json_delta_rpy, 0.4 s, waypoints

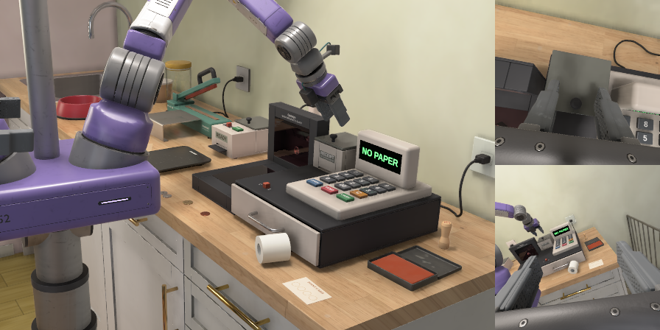R 429 -107 379, -1 100 -7, 98 0 -18, 94. L 77 649 226, -7 57 -82, 99 11 0, 45. Camera 1289 -206 606, -84 43 -33, 45 89 2

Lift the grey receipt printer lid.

{"right": {"position": {"x": 0.3, "y": 0.7, "z": 0.0}}, "left": {"position": {"x": 2.7, "y": 0.7, "z": -40.3}, "rotation": {"roll": 0.1, "pitch": -0.1, "yaw": -0.2}, "grip": 0.38}}
